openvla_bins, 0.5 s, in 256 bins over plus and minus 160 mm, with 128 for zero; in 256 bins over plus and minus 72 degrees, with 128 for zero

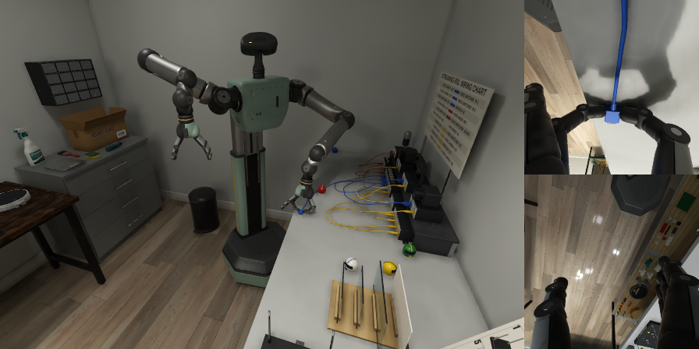R -299 -82 1069, 2 88 47, 99 -7 9, 126, tips 0 -75 145, 23 74 147, 0 74 147, -23 74 147. L 196 191 1269, -14 96 25, 90 23 -38, 15, tips 0 19 128, 23 -96 135, 0 -14 130, -23 -95 135. Base. Camera 764, -2 -89 -46

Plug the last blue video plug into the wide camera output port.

128 128 128 128 128 128 255 128 128 128 128 128 128 128 128 128 128 128 128 127 105 115 128 128 128 0 128 137 134 128 134 132 128 118 140 128 137 133 128 128 128
